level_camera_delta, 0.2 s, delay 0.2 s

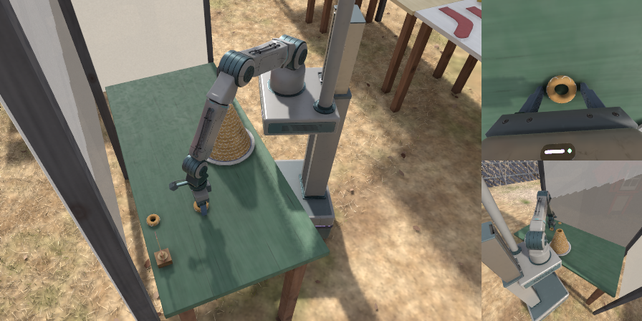R -159 1192 834, 0 100 0, -37 0 93, 73. Base. Camera 1207, 0 75 66, 100 0 0

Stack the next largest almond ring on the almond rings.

R500500500500500500498 B500500500
